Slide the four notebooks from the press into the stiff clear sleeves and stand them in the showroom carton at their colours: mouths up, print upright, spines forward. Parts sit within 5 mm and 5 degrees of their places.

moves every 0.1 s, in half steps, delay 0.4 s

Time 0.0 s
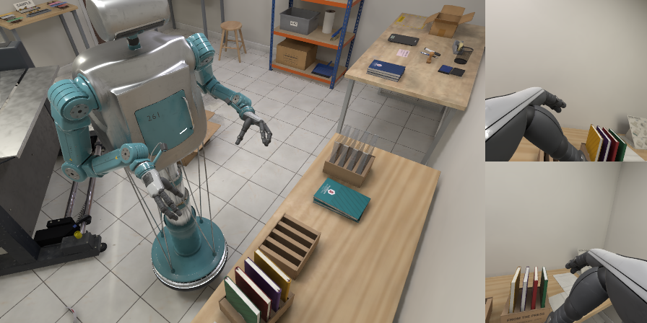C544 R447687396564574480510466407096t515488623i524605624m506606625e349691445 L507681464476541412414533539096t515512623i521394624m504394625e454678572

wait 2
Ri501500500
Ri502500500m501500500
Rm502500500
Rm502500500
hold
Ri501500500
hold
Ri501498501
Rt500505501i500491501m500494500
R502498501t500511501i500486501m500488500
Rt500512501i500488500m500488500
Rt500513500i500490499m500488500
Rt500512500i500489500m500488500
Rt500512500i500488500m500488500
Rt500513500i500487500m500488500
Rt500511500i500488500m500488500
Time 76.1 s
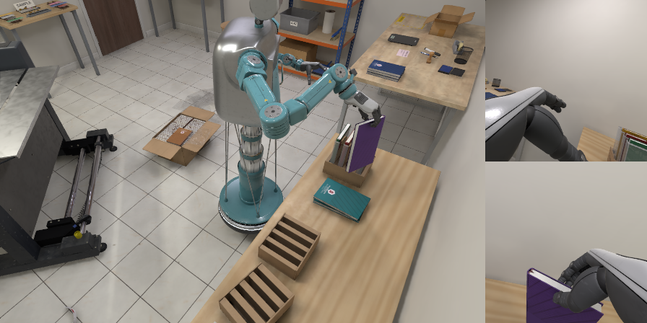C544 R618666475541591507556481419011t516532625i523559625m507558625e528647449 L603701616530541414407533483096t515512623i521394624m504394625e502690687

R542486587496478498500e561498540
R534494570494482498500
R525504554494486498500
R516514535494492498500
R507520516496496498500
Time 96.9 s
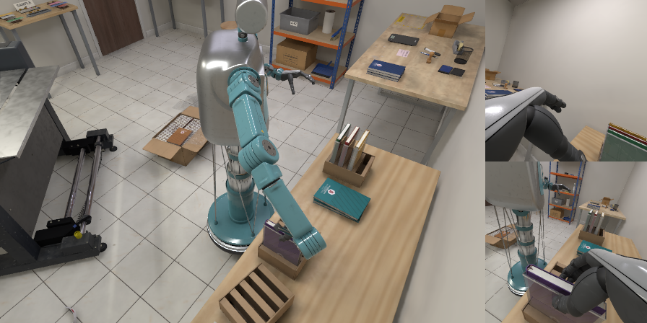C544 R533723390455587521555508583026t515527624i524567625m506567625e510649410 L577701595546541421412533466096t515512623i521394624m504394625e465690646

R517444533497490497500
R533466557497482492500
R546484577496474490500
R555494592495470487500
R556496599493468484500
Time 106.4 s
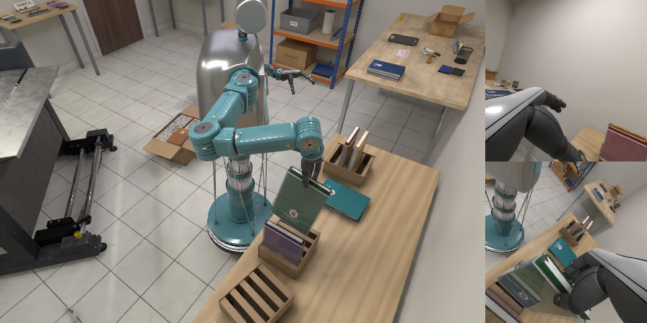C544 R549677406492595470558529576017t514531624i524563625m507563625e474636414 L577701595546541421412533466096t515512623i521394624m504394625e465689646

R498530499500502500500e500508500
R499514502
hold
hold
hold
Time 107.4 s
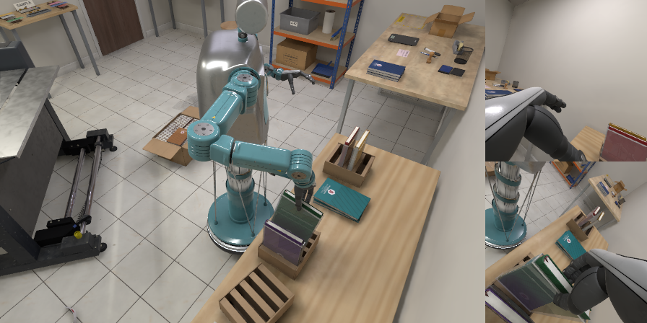C544 R547699403492595470559529575017t514531624i524563625m507563625e471637415 L577701595546541421412533466096t515512623i521394624m504394625e465690646

R501514507
R501518509
R502518510
R505510509
R510504508
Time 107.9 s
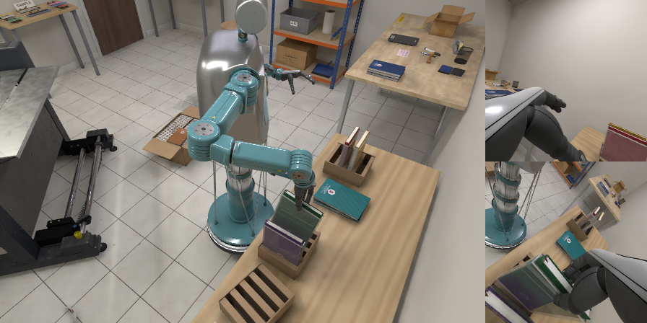C544 R547700403492595470559529575017t514531624i524563625m507563625e471637415 L577701595546541421412533466096t515512623i521394624m504394625e465690646

R512500507
R512500507
R514498503
R514500502
R513502495
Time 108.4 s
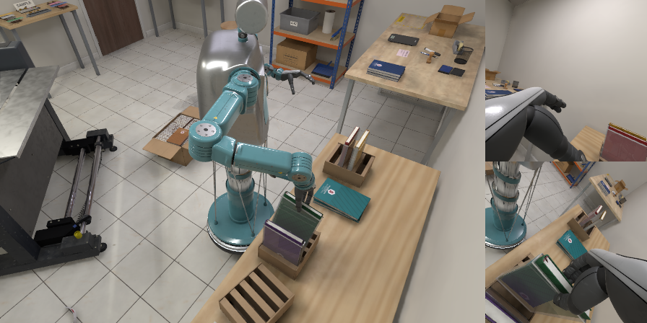C544 R548704405492595470559529575017t514531624i524563625m507563625e472637414 L577701595546541421412533466096t515512623i521394624m504394625e465690646

R508506490501500498500
hold
hold
hold
R486504492502498490500t502524491i499489496
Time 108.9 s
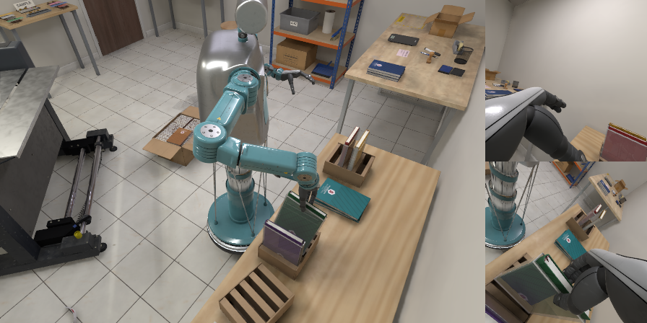C544 R551705406492595470559529575017t514531624i524563625m507563625e476637413 L577701595546541421412533466096t515512623i521394624m504394625e465690646

R470510483503498482500
R457516482503498477500
R456516486502498475500e438524531
R459522490501498477500
R466530493501498481500
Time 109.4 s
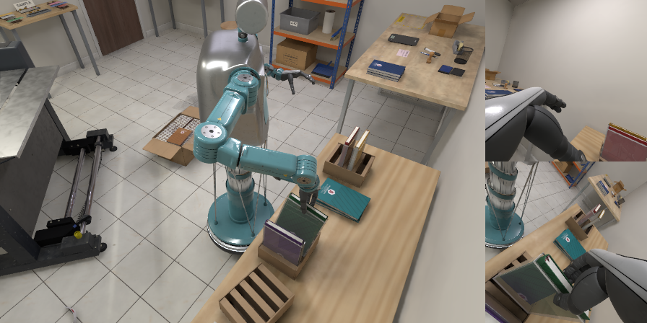C544 R551706404495595470559526576017t515531624i524563625m507563625e474638413 L577701595546541421412533466096t515512623i521394624m504394625e465690646

R474536496501498487500
R482540497499500491500
R489540500
R494536500t501518494i498492498m499490496
R498526499t500506499i499497500m499496499
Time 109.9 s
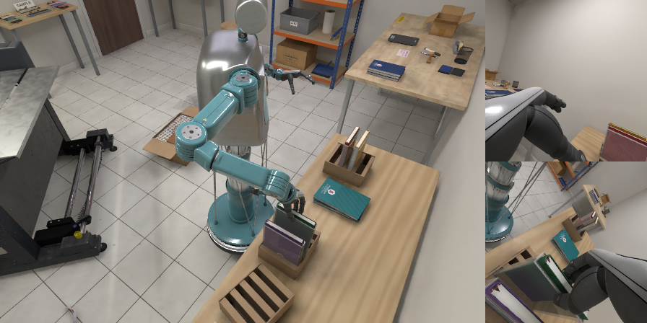C544 R542712401515595472562513577017t515531624i525563625m507563625e460643421 L577701595546541421412533466096t515512623i521394624m504394625e465690646

R500514500t500499500i500501500m500501500
R499504502t500499500i500501500m500501500
Rt500499500i501502500m501502500
Rt500499500i500503500m500503500
Rt500498500i500503500m500503500
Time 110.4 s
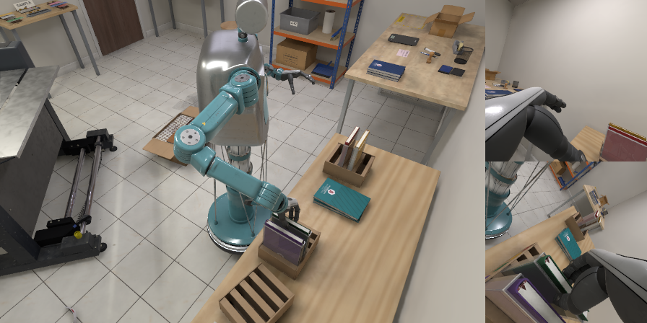C544 R539722400519594472562510577018t515530624i524564625m507564626e459647422 L577701595546541421412533466096t515512623i521394624m504394625e465690646

Rt500498499
Ri500500499
hold
R500494500
R500482500
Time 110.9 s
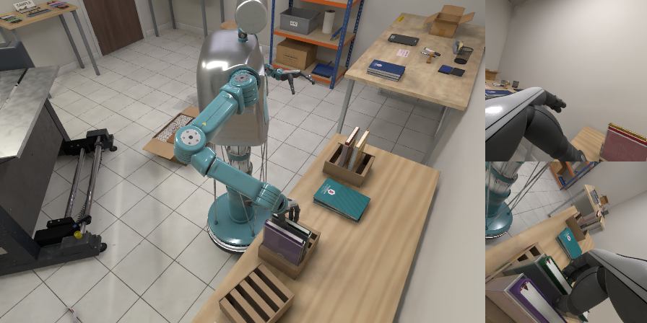C544 R539723400519594472562510577025t515527625i525567625m507567626e459647422 L577701595546541421412533466096t515512623i521394624m504394625e465690646

R502464501i500500501
R501442503i500501501
R510434508502502501500t500499501m500501500
R522442520503506503500i499501500
R544462535506514507500
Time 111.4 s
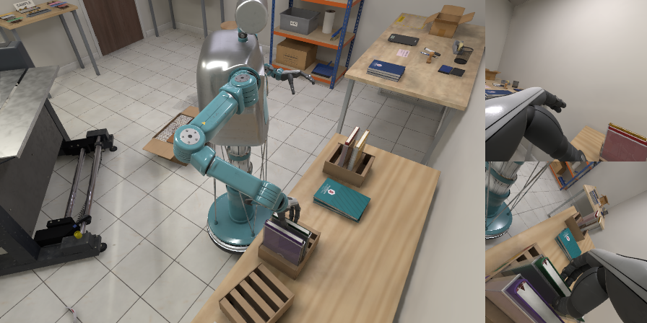C544 R539720400519594472563510577026t515526624i525567624m507568626e458647422 L577701595546541421412533466096t515512623i521394624m504394625e465690646

R566482551509522510500
R578494563511528511500e555482466
R584498569513532510500
R584498569514532508500
R584498569516532509500
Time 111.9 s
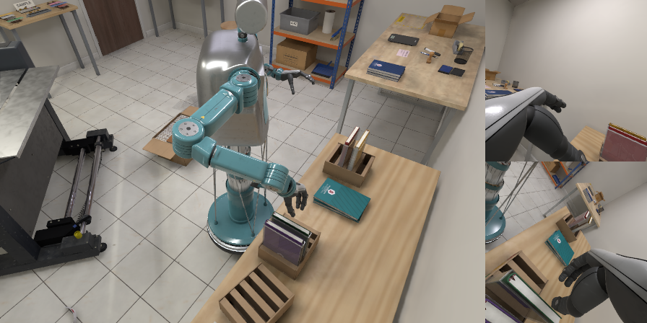C544 R545707406514595474568511573029t515525625i524568625m507569626e459641421 L577701595546541421412533466096t515512623i521394624m504394625e465690646

R584496569516532509500
R582498573516534509500
R580498574517534507500
R577498575517534507500
R575498574517532505500
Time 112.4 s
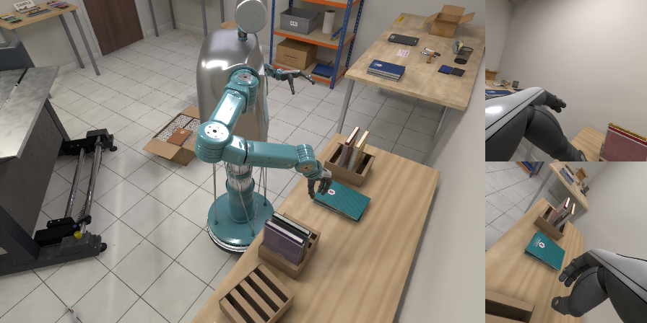C544 R567706423499599483584510553029t515525625i524568625m507569626e477637412 L577701595546541421412533466096t515512623i521394624m504394625e465689646

R572498577517532505500
R569498578518534503500
R569496578518534503500
R569496578517534501500
R567498579517534501500
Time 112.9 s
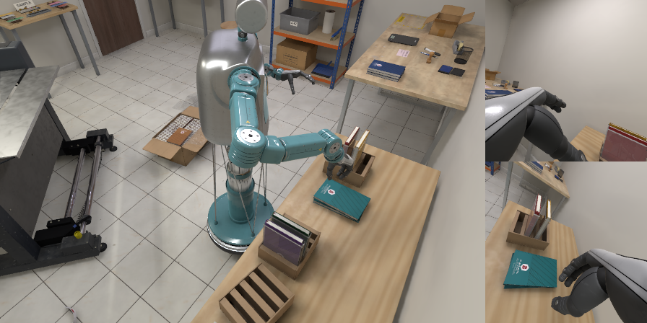C544 R587706443489599500595510528029t515525625i524568625m507569626e502639409 L577701595546541421412533466096t515512623i521394624m504394625e465689646

R564500581518534499500e581508529
R562498582518534499500
R558498585519532497500
R555498588519532497500
R552498589518534494500
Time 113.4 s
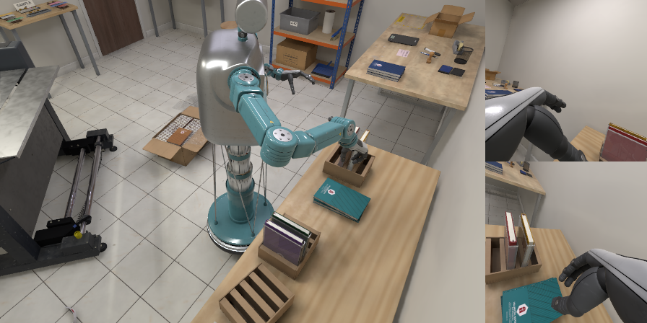C544 R605705465490598518599510500029t515525625i524568625m507569626e525642413 L577701595546541421412533466096t515512623i521394624m504394625e465689646

R551500586518534494500
R550500588518534494500e566520560
R550500590518534494500e564522565
R547504584514530493500e557524567
R539514572512526492500e546528562
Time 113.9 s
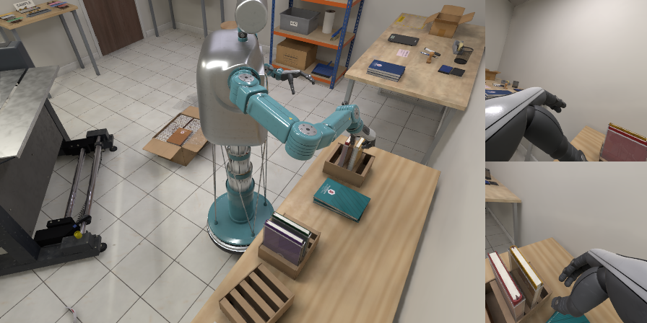C544 R620705488501594535596509472029t515525625i524568625m507569626e545646423 L577701595546541421412533466096t515512623i521394624m504394625e465690646

R529522551509520493500e530524547
R513526525
R505520509503504499500
R499510502
hold
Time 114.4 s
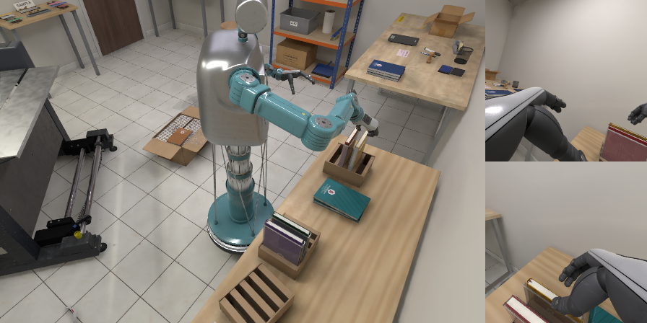C544 R633706509517588545586509450029t515525625i524568625m507569626e560652440 L577701595546541421412533466096t515512623i521394624m504394625e465690646

hold
hold
hold
hold
R501502498
hold
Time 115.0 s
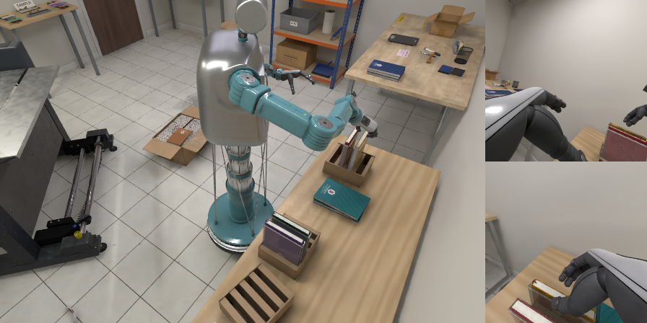C544 R634710511519587546584510447029t515525625i524568625m507569626e562655443 L577701595546541421412533466096t515512623i521394624m504394625e465690646

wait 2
R500506500
R503516499
R503530497498500499500
R503542497
R501546498
R501542498
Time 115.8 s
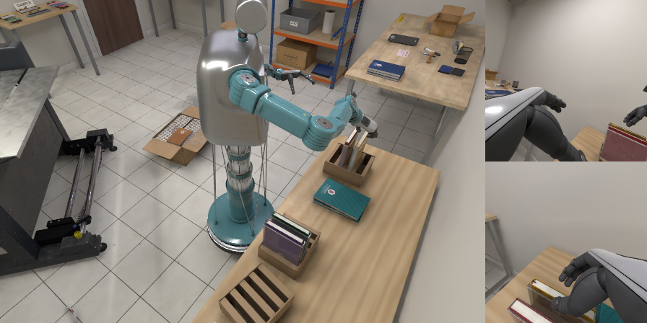C544 R634710511519587546584510447029t515525625i524568625m507569626e562656443 L577701595546541421412533466096t515512623i521394624m504394625e465690646

R501530498
R503518499t501504499i500498500m499496499
Rt501507499i500495500m499494499
R499504502t500506500
Rt500499500i500498500m500499500
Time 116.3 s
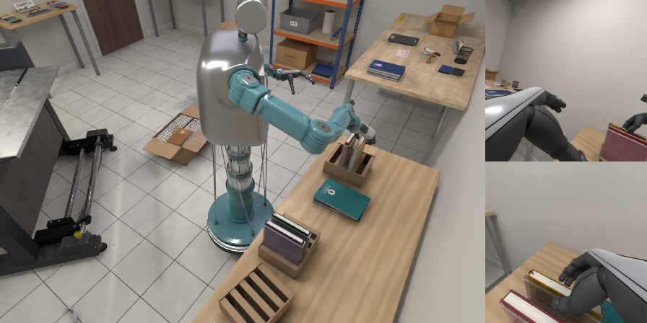C544 R635720510519587545584509447029t515525625i524568625m507569626e561661445 L577701595546541421412533466096t515512623i521394624m504394625e465690646

Rt501505498i500499499m500498499
Rt502515495i499495498m500494498
Rt502524492i498490497m500490496
Ri498490497
Ri499489497m499489496
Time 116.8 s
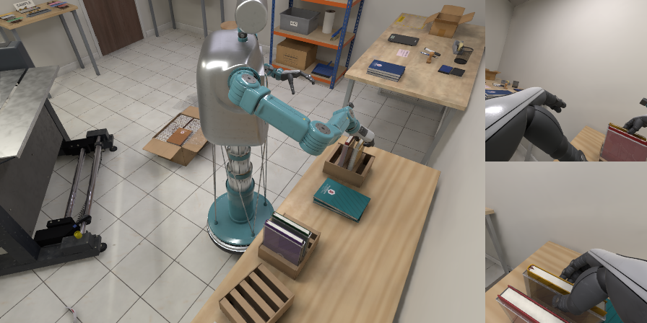C544 R635723510519587545584509447022t515527625i524564625m506564625e561662445 L577701595546541421412533466096t515512623i521394624m504394625e465690646

hold
Rt502522493
R501496498t502522492
R501492498
R500484500t502521493
R499464502e504478495
R500440500t502519494i498490497m500490496e505466489
R501414498t503521492m500489495e505458487
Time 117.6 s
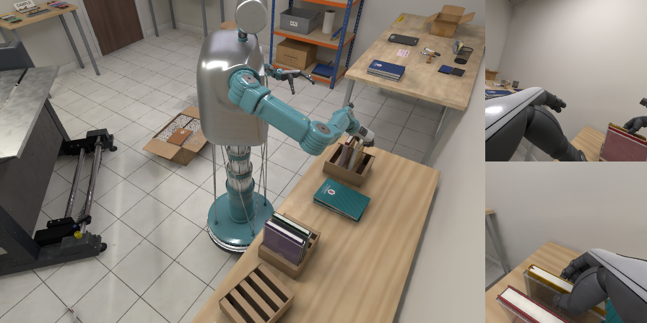C544 R635723510519587545584509447018t515531624i524563625m506563625e561662445 L577701595546541421412533466096t515512623i521394624m504394625e465690646

R500396500e503452486
R500386500e505444489
R498384499e503444488
R500388489500498500500i499489496e499446487
R504392476500496500500e491448479
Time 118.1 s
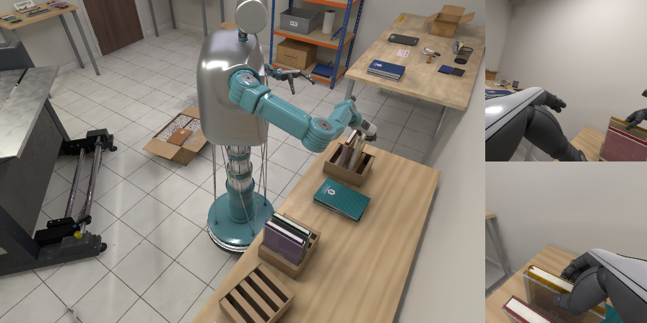C544 R635712510519587545584509447018t515531624i523563625m506563625e562657443 L577701595546541421412533466096t515512623i521394624m504394625e465690646

R509408452500490500500e479456467
R515430426500484500500e466470456
R520456404500480500500e458484450
R521482392500476500500e453496450
R519496387500474500500e454502455
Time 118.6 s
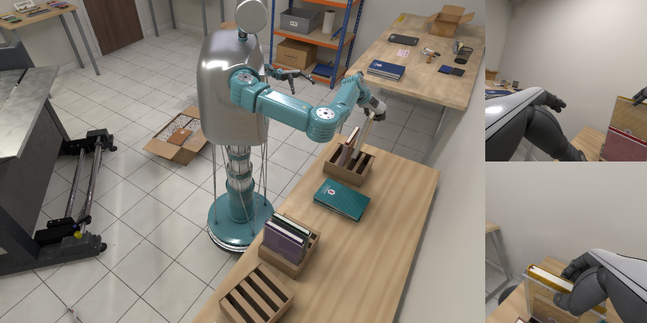C544 R635683508519587545585509448018t515531624i524563625m507564625e562643440 L577701595546541421412533466096t515512623i521394624m504394625e465690646

R514504387500474500500e461506464
R508510386500474500500e467510471
R503514389500472500500e472510478
R494520389498470499500
R484524392498468499500
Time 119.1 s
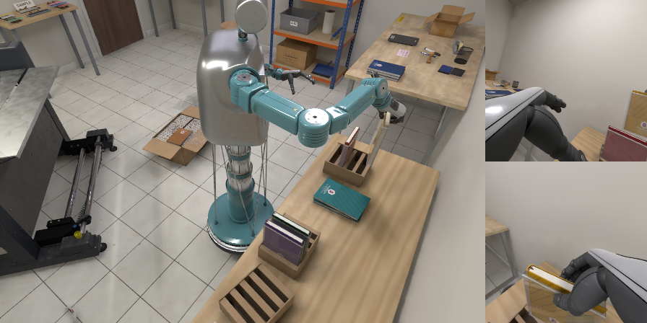C544 R639673484510587548593509465018t515531624i524563625m507563625e551639428 L577701595546541421412533466096t515512623i521394624m504394625e465689646

R470530399497466501500
R456538408497466501500
R442546420497466501500
R431552432497468501500
R421552450500468500500
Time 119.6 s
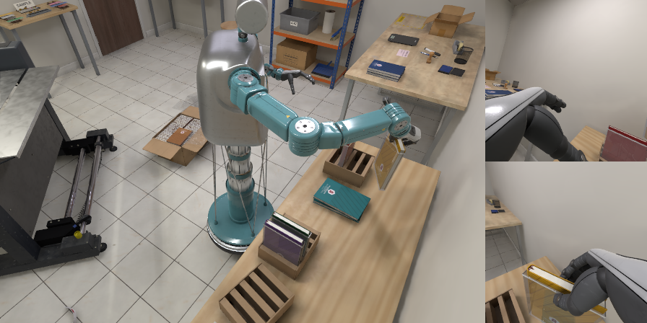C544 R638678455497587549599509489018t515531624i524563625m507563625e544642422 L577701595546541421412533466096t515512623i521394624m504394625e465690646

R412552462500470500500
R405546469497470501500
R398536475497468501500
R394524478499468502500
R394514478499466502500
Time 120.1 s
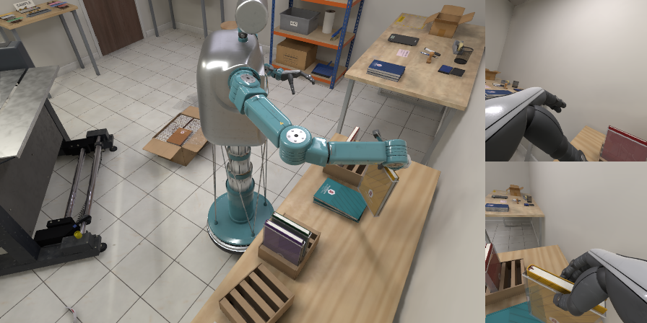C544 R622691435483588545598510518018t515531624i524563625m507563625e537647418 L577701595546541421412533466096t515512623i521394624m504394625e465690646

R392506479499464502500
R390496483499464502500
R389488485499464502500
R389482485499464502500
R391480485499464502500
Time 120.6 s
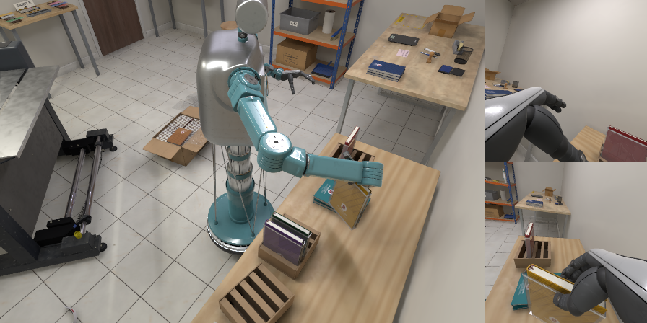C544 R595700428471588537589510545018t515531624i524563625m507563625e520647412 L577701595546541421412533466096t515512623i521394624m504394625e465690646

R394480489499466502500
R408484488496470500500t503521493m499488494e444468501
R425492487489476500500e454478502
R448502485483484499500
R469510487480492501500
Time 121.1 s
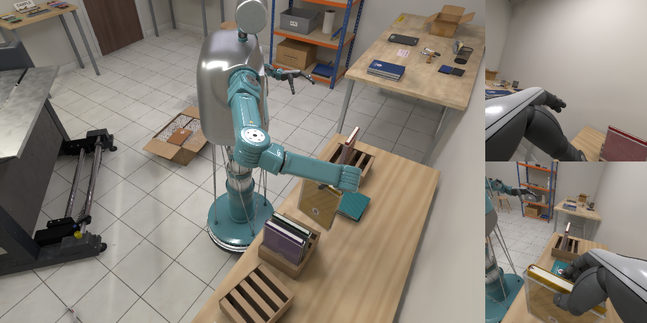C544 R566697423461589525570511571018t515531624i524563625m507563625e504638409 L577701595546541421412533466096t515512623i521394624m504394625e465690646

R484512487479496498500
R489512489479496498500
R490508492484498498500
R495504496490498498500
R497502497494498500500
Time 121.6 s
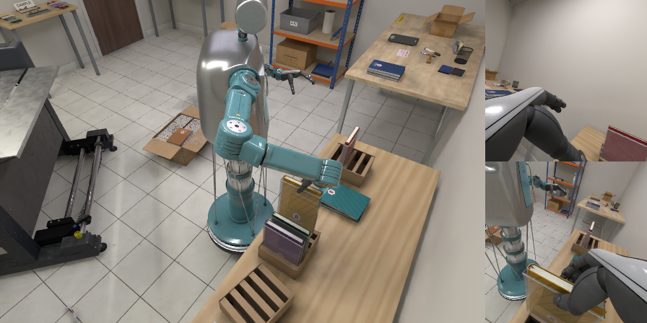C544 R549697419458590508556519581018t515530624i524563625m506563625e492631409 L577701595546541421412533466096t515512623i521394624m504394625e465690646

hold
hold
hold
hold
R503504499500502500500
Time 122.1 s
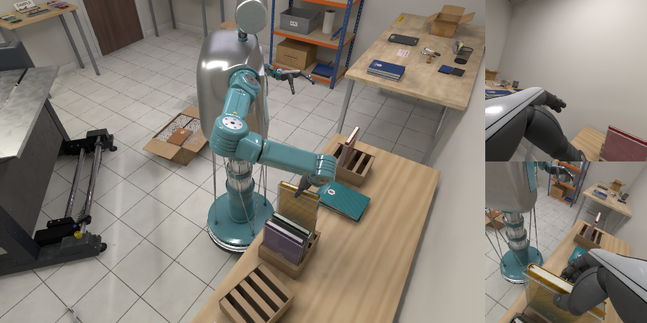C544 R547700417460591496554528579018t515530624i524563625m506563624e489629410 L577701595546541421412533466096t515512623i521394624m504394625e465690646

R504512495
R506518496
R507516499
R507508505
R505502509
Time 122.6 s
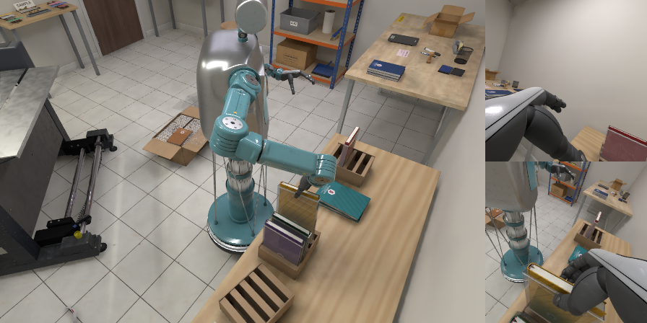C544 R547700417459591496555528579018t515530624i524563625m506563624e490629410 L577701595546541421412533466096t515512623i521394624m504394625e465690646

R503500514
R500498515
R498498514
R497500514
R491504511501500498500
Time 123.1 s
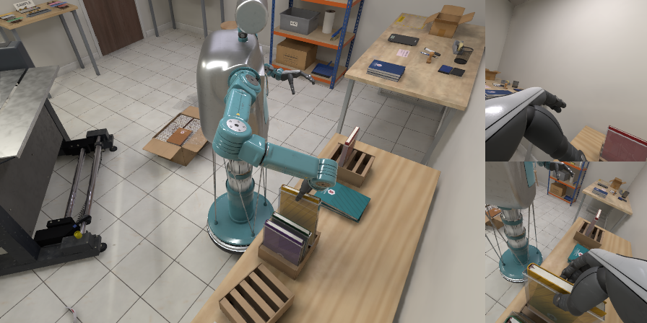C544 R548704417459591496555528579018t515530624i524563625m506563624e492631409 L577701595546541421412533466096t515512623i521394624m504394625e465690646

R489506506
R492504503
Rt504523492i498491497
hold
R500496500
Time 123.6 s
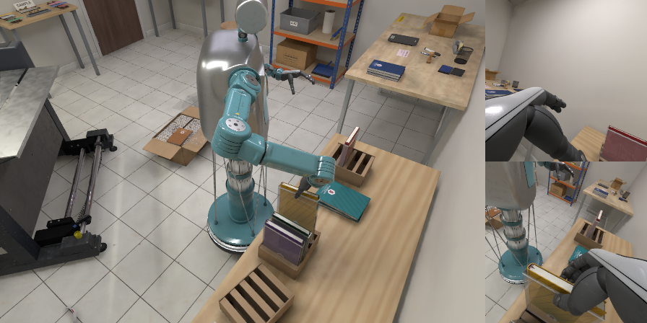C544 R548705420460591496555528579018t515530624i524563625m506563624e491630410 L577701595546541421412533466096t515512623i521394624m504394625e465690646

hold
hold
R499504487511502500500
R497512471519502501500
R497518460524502504500
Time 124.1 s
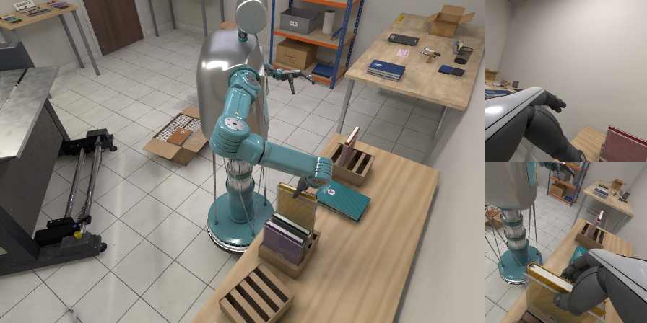C544 R547705421460592496555527579018t515530624i523563625m506563624e490630410 L577701595546541421412533466096t515512623i521394624m504394625e465690646

R502520460524500505500
R504524465522500505500
R504530469517500505500
R504538476511500505500
R505542483507500503500
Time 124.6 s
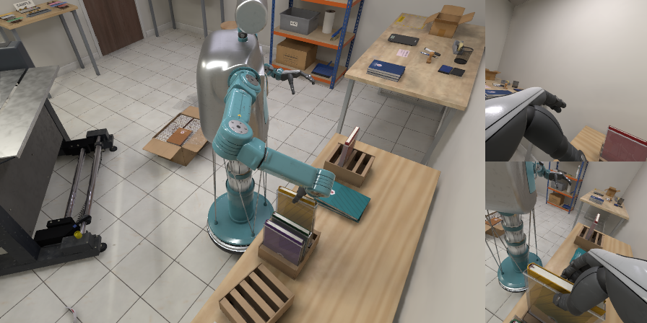C544 R546708416459591507556519581018t516530624i523563625m506563624e493632409 L577701595546541421412533466096t515512623i521394624m504394625e465690646

R501540492
R501536498t502517495i499493498m500492497
R500526500t500506499i500497500m500497499
R500514500t500499500i500501500m500501500
R501504498t500499500i500501500m500501500
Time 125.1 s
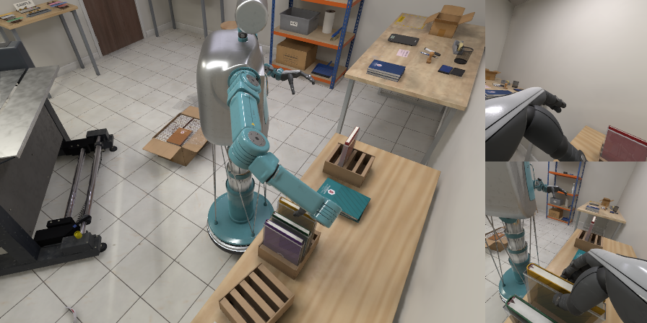C544 R547717409456587521555508583018t516530624i523563625m506563624e504641409 L577701595546541421412533466096t515512623i521394624m504394625e465690646

Rt500499500i500502500m500502500
R500502500t500499500i500502500m500502500
hold
hold
R500488500i500499500
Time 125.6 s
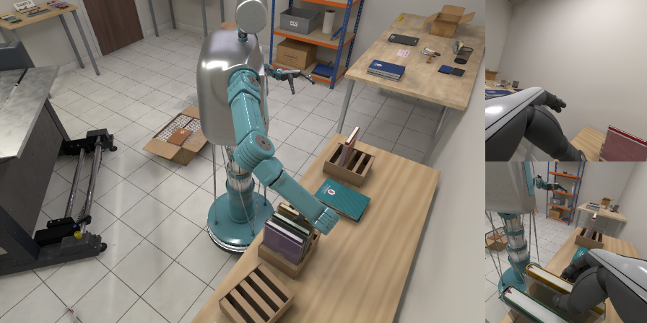C544 R547723409456587521555508583021t515528624i523565625m506564625e507644409 L577701595546541421412533466096t515512623i521394624m504394625e465690646

R500472500
R501450503
R504432506500498500500t500499500i500501500m500501500
R512434518499494497500t500498500
R521450533498488495500i500502500m500502500
